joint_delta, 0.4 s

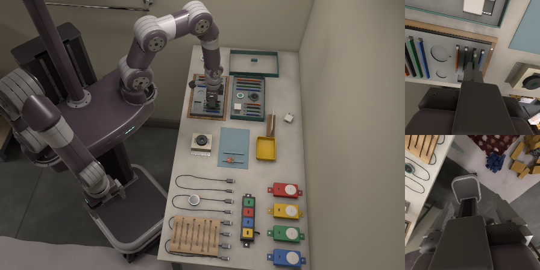R joints -10 -1 34 119 1 29 9, 320 -135 1053, 0 0 -100, 0 -100 0, 94. L joints 74 28 47 97 -2 8 -30, 139 490 879, 0 -1 -100, 67 -74 0, 3. Torso joints 797. Base. Camera 853 -194 2146, -41 36 -84, 66 75 0

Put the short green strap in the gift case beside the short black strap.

R500499500501499500501500 L501518505487494488504497 B500500500
